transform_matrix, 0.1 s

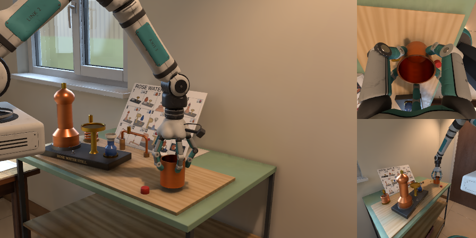R 564 -96 97, 0 0 -100, -80 60 0, 73, tips 0 -45 146, 43 -14 146, 26 36 147, -26 36 147, -43 -14 147. Base. Camera -105 -936 492, 62 75 -23, 78 -63 3
matrix: -0.597 -0.802 -0.001 0.564 -0.802 0.597 0.003 -0.096 -0.002 0.002 -1.000 0.097; gripper: 0.073; thumb: 0.000 -0.045 0.146; index: 0.043 -0.014 0.146; middle: 0.026 0.036 0.147; ring: -0.026 0.036 0.147; little: -0.043 -0.014 0.147
base: 0.000 0.000 0.000

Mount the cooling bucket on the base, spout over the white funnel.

matrix: -0.669 -0.743 -0.001 0.556 -0.743 0.669 0.003 -0.073 -0.001 0.003 -1.000 0.127; gripper: 0.058; thumb: 0.000 -0.026 0.141; index: 0.018 -0.006 0.138; middle: 0.010 0.014 0.138; ring: -0.011 0.015 0.138; little: -0.018 -0.006 0.138
